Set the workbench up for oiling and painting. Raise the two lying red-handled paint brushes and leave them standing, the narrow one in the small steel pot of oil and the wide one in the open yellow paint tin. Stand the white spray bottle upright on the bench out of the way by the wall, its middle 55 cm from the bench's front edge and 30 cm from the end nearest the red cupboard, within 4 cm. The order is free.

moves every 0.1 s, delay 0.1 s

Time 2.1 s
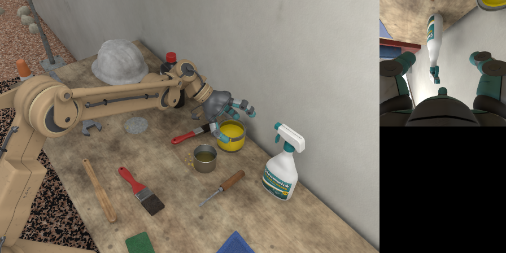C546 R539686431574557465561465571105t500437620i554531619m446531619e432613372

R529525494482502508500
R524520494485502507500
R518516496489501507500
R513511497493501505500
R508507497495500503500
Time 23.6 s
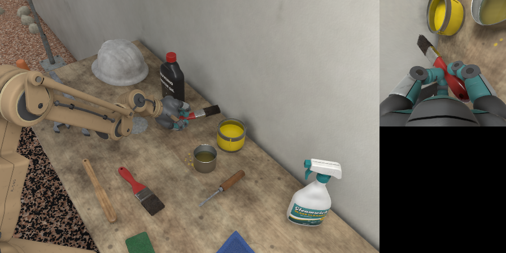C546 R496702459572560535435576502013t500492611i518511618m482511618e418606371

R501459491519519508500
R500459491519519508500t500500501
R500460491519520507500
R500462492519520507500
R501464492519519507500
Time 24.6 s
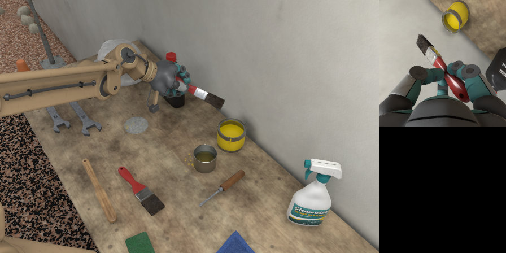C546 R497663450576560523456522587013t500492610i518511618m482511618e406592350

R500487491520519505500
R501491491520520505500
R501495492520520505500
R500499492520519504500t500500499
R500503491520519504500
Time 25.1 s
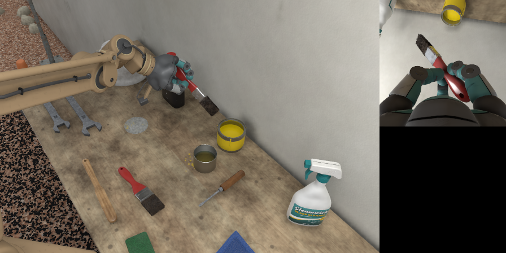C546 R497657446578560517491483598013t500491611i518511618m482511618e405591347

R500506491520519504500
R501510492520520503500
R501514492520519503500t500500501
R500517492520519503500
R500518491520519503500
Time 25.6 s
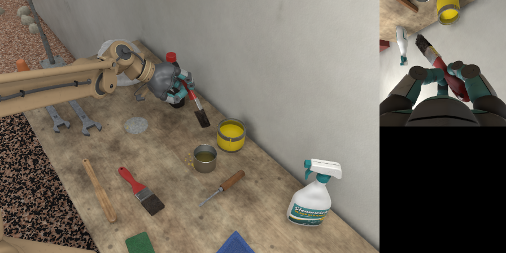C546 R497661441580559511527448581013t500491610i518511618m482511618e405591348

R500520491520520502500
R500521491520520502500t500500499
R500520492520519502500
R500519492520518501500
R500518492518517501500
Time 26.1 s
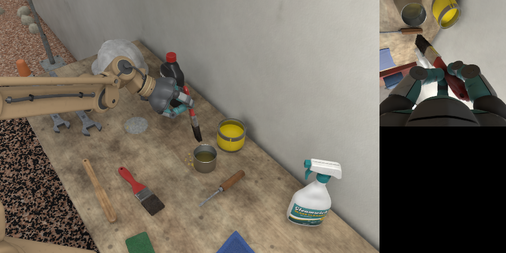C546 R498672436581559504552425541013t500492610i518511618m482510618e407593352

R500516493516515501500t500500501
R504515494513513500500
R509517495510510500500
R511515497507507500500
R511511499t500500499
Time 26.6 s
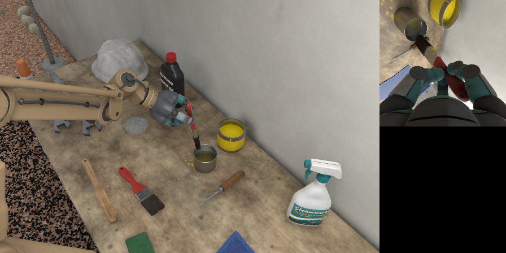C546 R499682433581558499558419505013t500491611i518511618m482510618e411595357

R508507499501501501500
R504503500
R502500500
Rt500500501
hold
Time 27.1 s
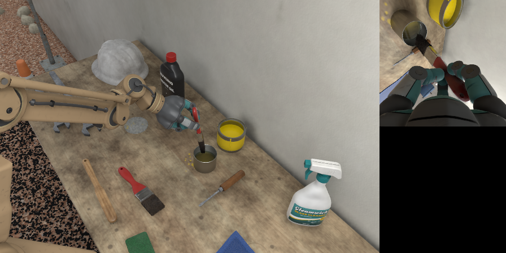C546 R503686433581559498559419500013t500492610i518511618m482510618e413597359

hold
hold
Rt500500499
R499499499
hold
hold
R500499500t500500501
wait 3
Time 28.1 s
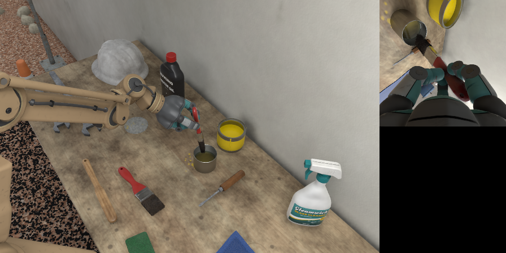C546 R503686432581559498559419500013t500491611i518511618m482510618e413597359

Rt500500499
hold
hold
hold
Rt500500501
hold
hold
hold
Rt500500499
hold
hold
hold
Rt500500501
hold
hold
hold
Rt500500499
hold
hold
hold
Rt500500501
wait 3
Rt500500499
R500500500500500499500
R498505499500500497500
R497511499501500495500
R495518500501499492500t500500501
R494524500501499490500
R494526499501500489500
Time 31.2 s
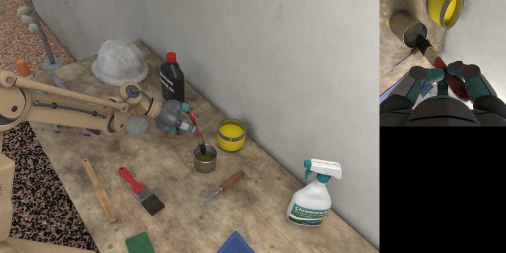C546 R502690432585553500553415500013t500492610i518511618m482510618e414599363

R494525499501500488500
R495523499500500488500t500500499
R496522499500500489500
R497519500500500490500
R498516500500500491500
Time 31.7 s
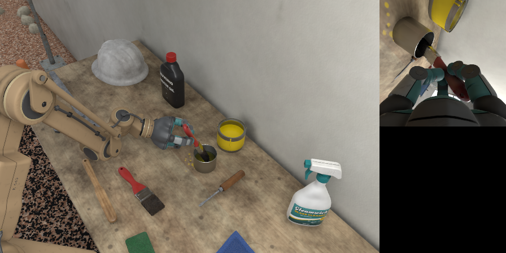C546 R499704432595532500532405499013t500492610i518511618m482510618e419610377

R498512500500501493500t500500501
R499508500500501496500
R499504500500500498500
R500502499
Rt500500499
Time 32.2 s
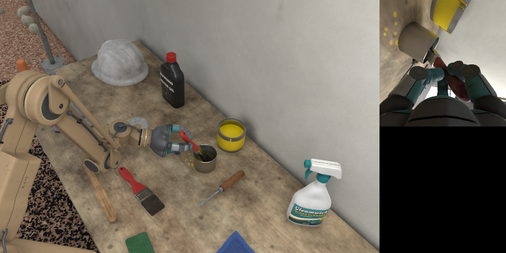C546 R498710432598522500522402499013t500491611i518511618m482510618e422619384

hold
hold
hold
hold
Rt500500501
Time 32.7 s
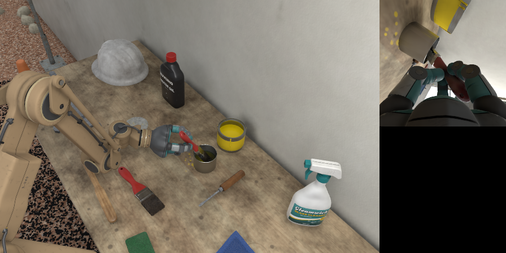C546 R498710432598522500522402499013t500492610i518511618m482510618e422619384

hold
hold
hold
Rt500500499
hold
hold
hold
Rt500500501
hold
hold
hold
Rt500500499
hold
hold
hold
Rt500500501
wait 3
Rt500500499
Rt500499500i482490484m517490485
Rt500492504i490494491m510494492
Rt500483507i503502498m497502499
Rt500480507i510506501m490506501
Rt500482506i511506502m489506502
Ri510506502m489506502
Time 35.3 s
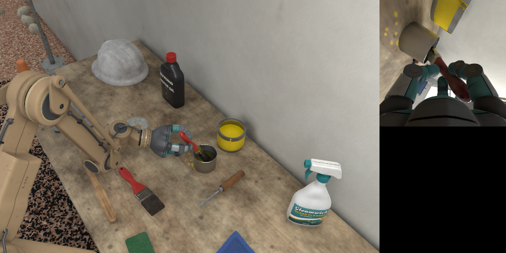C546 R498710432598522500522402499026t500478616i521512618m479512618e422619384

Ri505503501m495503501
Rt500497500i502501500
R499500500
R496500500m501500500
R493499500
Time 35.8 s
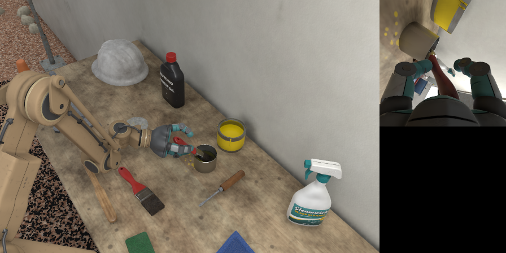C546 R498710432598522500522402499047t500467619i529517619m470517619e422619384

R492499500
R491500500
R490500500
R488498500500500501500
R484494499500500504500
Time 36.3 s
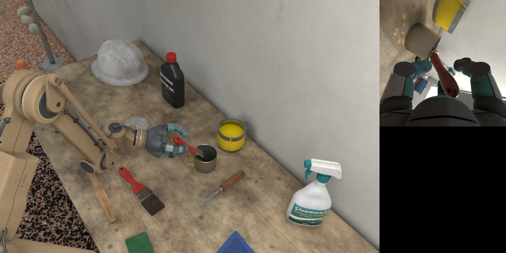C546 R494710432598522500522402499046t500466619i529517619m471517619e419618385

R478490499498501508500
R472487498493500512500
R469487496486499513500
R476492493479497509500
R484497492475495506500
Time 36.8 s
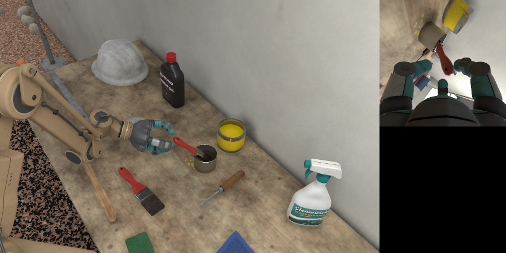C546 R481705431593537497537408510046t500466619i529517619m471517619e411608378

R488500492473494505500
R488500491473494505500
R488500491473494506500
R488500491473493506500
R488499492473492507500
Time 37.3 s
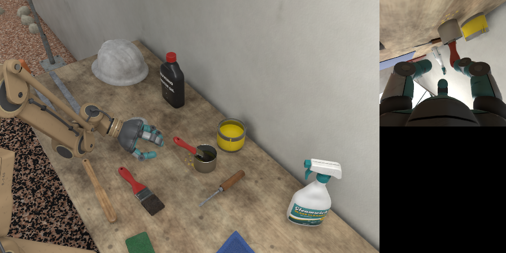C546 R473705427589543487543429556046t500466619i529517619m471517619e407605375

R488499492474492508500
R488500491474493508500
R488500491474492508500
R488500492474491509500
R488500492475491510500
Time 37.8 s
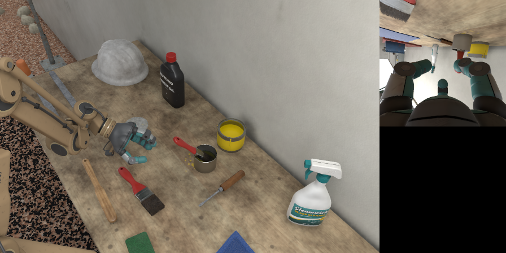C546 R466704422585547477539473588046t500466619i529517619m471517619e404603374

R489500491475491511500
R489499491476491511500
R488499492476491511500
R488500492476490512500
R489500492477489512500
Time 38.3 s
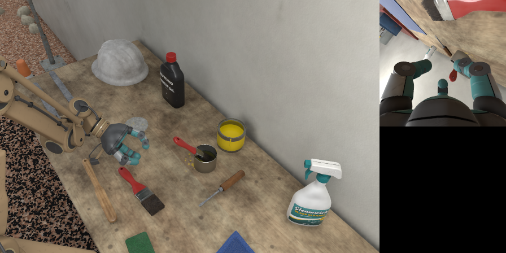C546 R459704417580552469522523595046t500466619i529517619m471517619e402602372

R489500492477489513500
R489500492477489513500
R489500492478489513500
R488500492478488514500
R489499492479488515500
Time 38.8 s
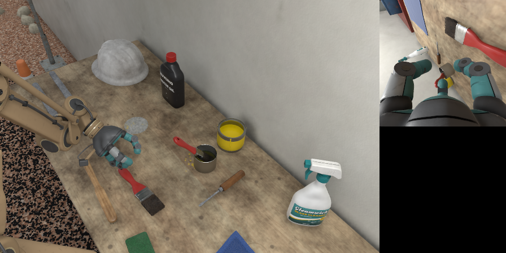C546 R453705413574556461493563577046t500466619i529517619m471517619e400600370

R489500492480488514500
R490503492481488513500
R491509493483489513500
R493516495486491511500
R495523496491494507500
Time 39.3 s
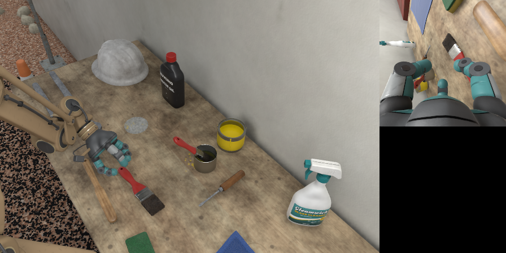C546 R447706409568559457459580544046t500466619i529517619m471517619e399600369

R497525498495497504500
R499521499
R500514500
R500507500
hold
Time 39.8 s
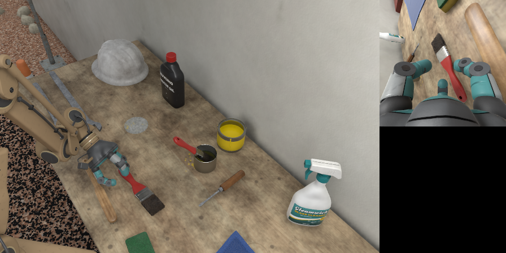C546 R446718408566560455451580534046t500466619i529517619m471517619e400606378

hold
R504504502
R508508505
R512511508
R514513508
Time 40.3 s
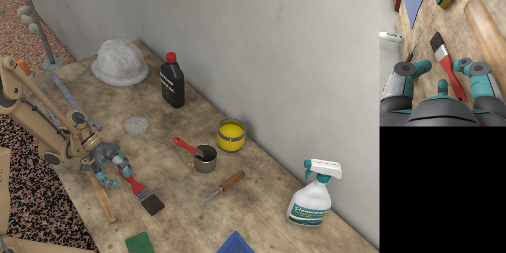C546 R447720409566560455451580534046t500466619i529517619m471517619e402608381

R512514506
R508513504
R504511502
R502508501
R501504501
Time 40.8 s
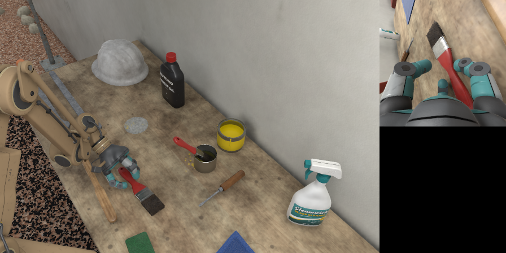C546 R453727412566560455451580534046t500466619i529517619m471517619e405615387

R500502500
hold
hold
hold
R500501500
R500503500
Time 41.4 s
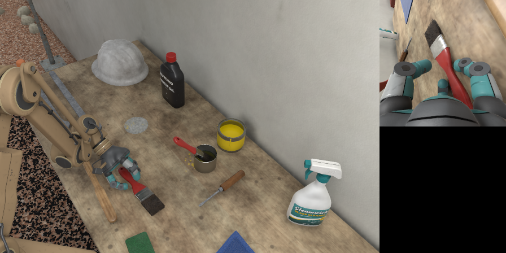C546 R453729412566560455451580534046t500466619i529517619m471517619e406616387

R500504500
R500504500
R500500500
Ri500500501
hold
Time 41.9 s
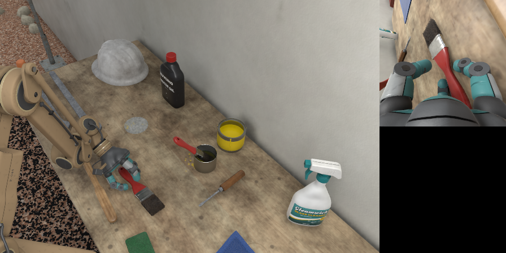C546 R453730412566560455450580534046t500466619i529517619m471517619e406617388

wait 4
R500501500t500503500i496498500m503498500
R500502500t500507500i493496500m506497500
R500503500t500510500i491495500m509495500
R500503499t500511500i490494502m510494502
R500503499t500512500i490494502m511494502
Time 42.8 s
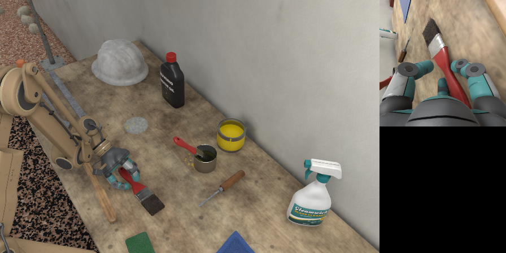C546 R453730412566560455451580534035t500472619i524514620m476514620e406617389

R501503500t500505500i495497502m506497502
R501504500t500505500i500500498m499500498
Rt500502498i493496496m508496495
Rt500505496i487493492m513492492
Rt500508493i482490488m518489488
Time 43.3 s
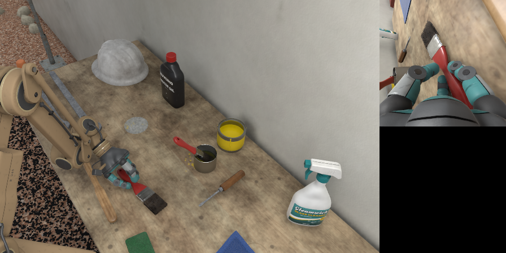C546 R453730412566560455451580534021t500482620i519511622m480512622e406617389

R502505500i482489487m519489487
Rt500506496i480488485m521488485
Rt500504497i478487483m522487483
R502504500i478487482m523487482
Rt500501499
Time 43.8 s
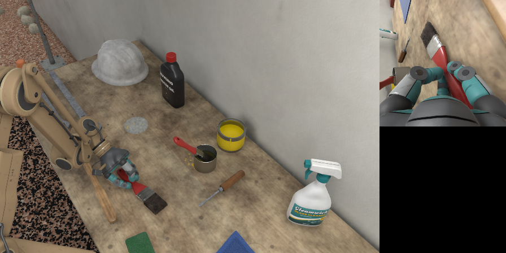C546 R452730412566560455451580534014t500491612i518510622m481511622e406618389

hold
hold
Ri478487483m522487483
Rt500500501
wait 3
Ri479488484m521488484
Rt500499500
Ri480488484
Ri480489485m520488485
hold
R502503500i479488484m521488484
R502499500i479488483m522488483
R502493500t500501500
R501485499
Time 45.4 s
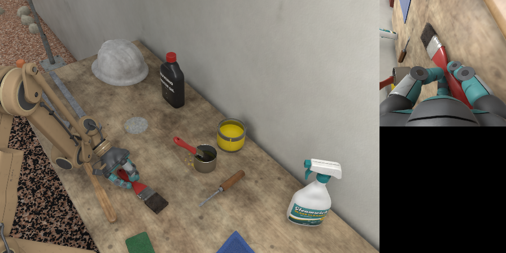C546 R453730412566560455451580534014t500491612i518510623m481511622e406617389

R499479499
R500476500
R500479500t500499500i479488484m521488484
R500488499i480488484
Rm520488485
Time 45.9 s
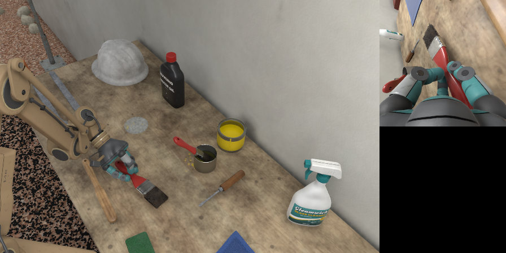C546 R453719412566560455450580534013t500491612i518510623m481511622e404609381

Rm521488484
Ri479488483m521488483
R500499500t500501500m522488483
Ri478488483
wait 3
Rt500499500i479488484m521488484
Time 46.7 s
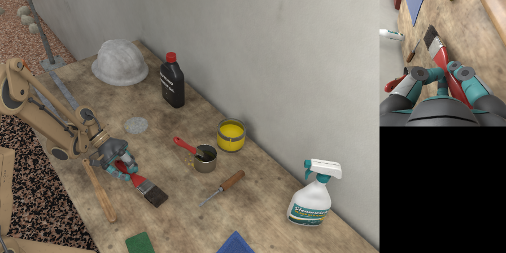C546 R453719412566560455451580534013t500492612i518510623m481511622e404609381

hold
Ri480488484m520488485
hold
Ri479488484m520489485
Rt500499501i492495494m508496494
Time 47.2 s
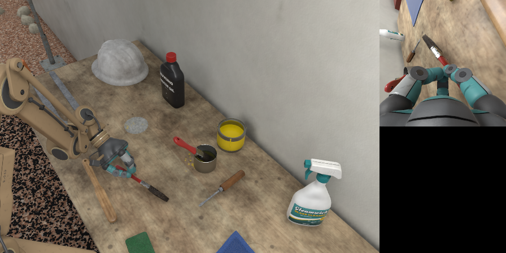C546 R453719412566560455451580534000t500491612i508505617m492505616e404609381

Rt500490507i507504506m492504506
Rt500492507i506503505m494503505
Rt500493504i503502502m497502502
Rt500496502i504502502m496502503
R501500501500499501500t500496501i503502501m496502502
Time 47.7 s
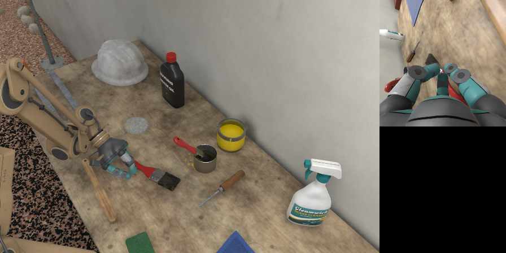C546 R453719412566560455451580534010t500483619i513507621m487507621e404609381

R503501507501499502500t500493501i511506500m491505499
R505502512502498503500t500491501i512507500m490506498
R507502515502498504500t500489500i513507498m486508499
R508502516502497504500t500490500i511506498m489506499
R508503517503497504500i507504499
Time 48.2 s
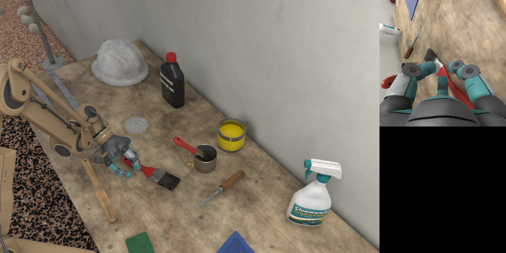C546 R455720417564564458446577535030t500473620i522513621m479512620e405609381

R508504517503498504500
R507507515503498504500
R506511512502498503500
R503515507
R501516504501499501500
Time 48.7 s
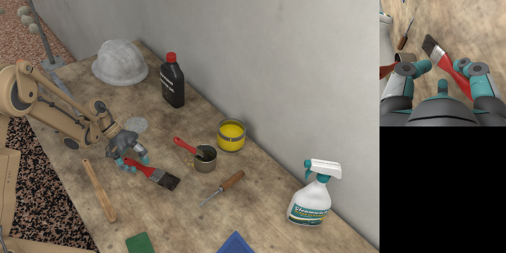C546 R459723425561570463440571535045t500467619i529516620m472516619e408611383

R501513501
R501509500
R500505500
hold
hold
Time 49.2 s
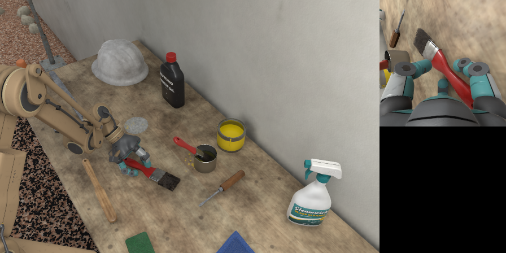C546 R460730426561571464439571536045t500466619i529517620m472516619e409616386

R500500499i499500500
R500501499t500504500i497498500m503498500
R500502500t500507500i494496500m506497500
R500503500t500510500i491495500m508495500
R500503500t500511500i490494503m510494502
R501503500t500512500i489494502m511494503
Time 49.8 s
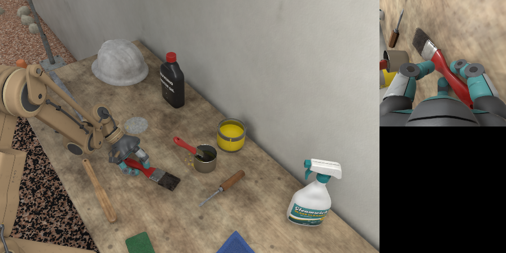C546 R459731426561571464439571536031t500474620i522513620m477513619e409616387

R501503499t500506499m509495501
R502505499t500504496i493496491m507496492
Rt500507492i485491482m514492482
Rt500509491i481489477m517490477
Rt500508493i480489478m518490479
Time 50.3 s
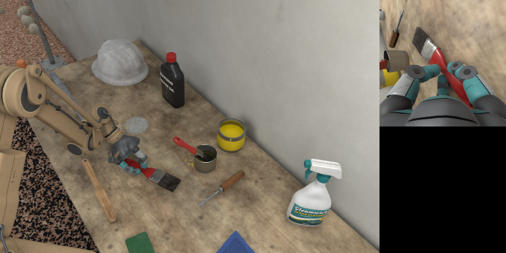C546 R459731426561571465439571536017t500485615i518510620m482510620e409616387

Ri481489481m518490482
Rt500501500i482489483m518490484
hold
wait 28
R499492500
R499482500
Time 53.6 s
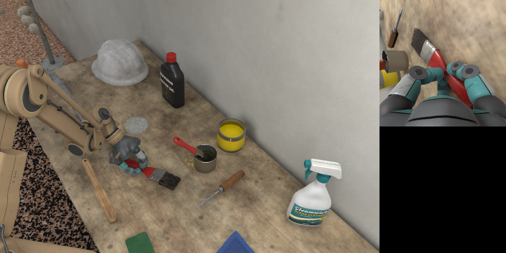C546 R460731426561571465439570536013t500490611i517510618m482511618e409617387

R500470499
R501461499500501499500
R502451500502502498500
R505446502505505496500
R510454503510510492500
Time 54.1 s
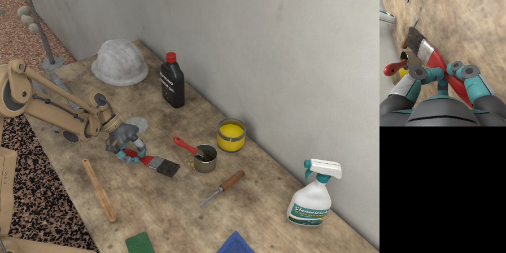C546 R460714427561571464440571538013t500490611i517510618m482511618e406606376

R515464506515515488500
R518473508518517487500
R518477507520517487500
R518478506520517486500
R517479507520517487500
